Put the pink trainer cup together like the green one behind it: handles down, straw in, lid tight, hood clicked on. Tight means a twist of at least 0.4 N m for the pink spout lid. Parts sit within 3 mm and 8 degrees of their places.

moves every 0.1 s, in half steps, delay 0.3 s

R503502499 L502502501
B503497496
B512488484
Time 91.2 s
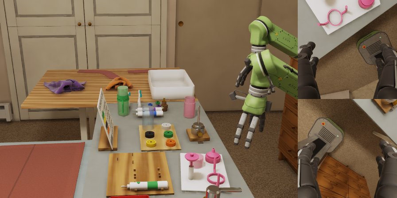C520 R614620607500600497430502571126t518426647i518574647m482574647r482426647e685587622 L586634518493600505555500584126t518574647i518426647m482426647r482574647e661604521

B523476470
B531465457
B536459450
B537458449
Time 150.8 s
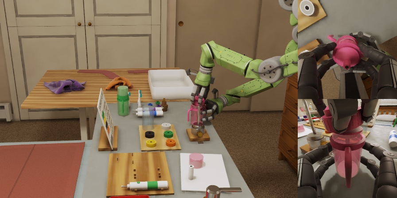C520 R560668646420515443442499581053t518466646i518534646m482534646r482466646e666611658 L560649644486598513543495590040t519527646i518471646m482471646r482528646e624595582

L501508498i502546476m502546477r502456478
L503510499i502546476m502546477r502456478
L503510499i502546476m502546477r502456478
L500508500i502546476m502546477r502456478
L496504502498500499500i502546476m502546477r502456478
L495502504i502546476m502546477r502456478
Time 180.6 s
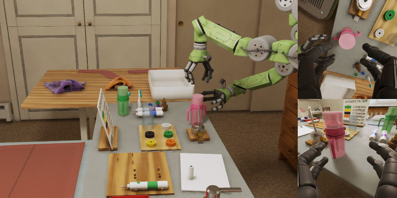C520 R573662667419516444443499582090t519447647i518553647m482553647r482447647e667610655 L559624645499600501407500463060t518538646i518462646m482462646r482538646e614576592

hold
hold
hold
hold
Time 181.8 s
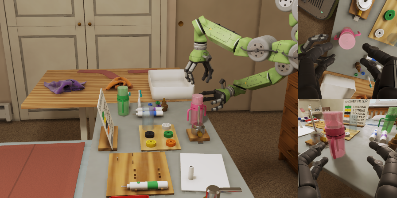C520 R573662667419516444443499582090t519447647i518553647m482553647r482447647e667609655 L559624645499600501407500463060t518538646i518462646m482462646r482538646e614576592

done
